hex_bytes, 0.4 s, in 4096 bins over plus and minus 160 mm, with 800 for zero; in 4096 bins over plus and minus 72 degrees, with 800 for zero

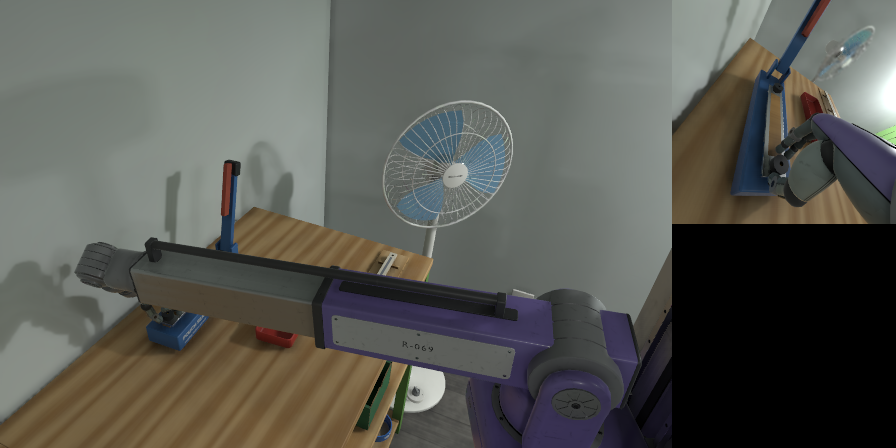R -337 780 796, 0 100 0, 72 0 70, 28, tips 15 26 122, 24 69 123, 7 69 123, -9 32 78, -18 32 70. Base. Camera 860, 2 56 83, 100 -4 0

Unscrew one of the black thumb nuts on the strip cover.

8068007FD7FF803784CA27FC8258038017B67F48007BE800800800800800800800800800800
